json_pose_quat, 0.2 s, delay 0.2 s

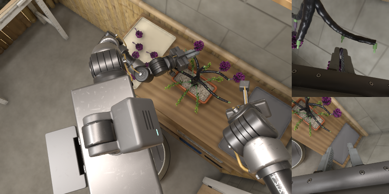R 479 7 1293, 47 28 -84, 88 -6 48, 36. L 476 356 1054, 98 16 -11, -17 97 -14, 7. Base. Camera 136 -67 1983, 4 28 -96, 96 -27 -4
{"right": {"position": [0.479, 0.007, 1.293], "rotation": [0.074, 0.673, 0.682, 0.277], "gripper": 0.036}, "left": {"position": [0.476, 0.356, 1.054], "rotation": [0.668, -0.113, 0.735, 0.005], "gripper": 0.007}, "base": [0.000, 0.000, 0.000]}

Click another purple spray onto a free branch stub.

{"right": {"position": [0.479, 0.008, 1.293]}, "left": {"position": [0.475, 0.352, 1.050], "rotation": [0.674, -0.111, 0.731, 0.003], "gripper": 0.000}}
